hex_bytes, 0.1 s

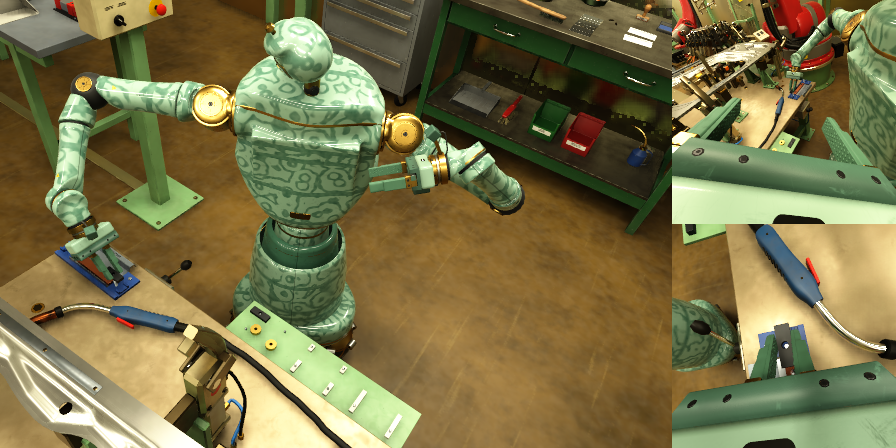R -463 1078 848, 47 82 -34, -57 -1 -82, 20. L 160 694 847, -96 29 -3, 10 41 91, 110. Base. Camera 1824, 8 70 71, 99 -11 0

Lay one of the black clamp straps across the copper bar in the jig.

7FC7FC80A800800800FFF800800800800800800000800800800
